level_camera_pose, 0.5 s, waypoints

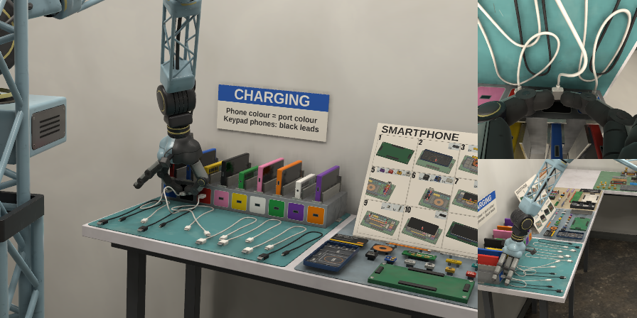R -129 458 1779, 8 96 27, -92 -3 39, 8, tips 0 -17 158, 30 126 155, 0 15 161, -30 126 155. Camera 495, 1 20 98, 100 -5 0
R468615695508596527408497539008t500500500i500500500m500500500r500500500

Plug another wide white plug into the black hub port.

R466614692509596526408498539000t500510493m500485492r500499500
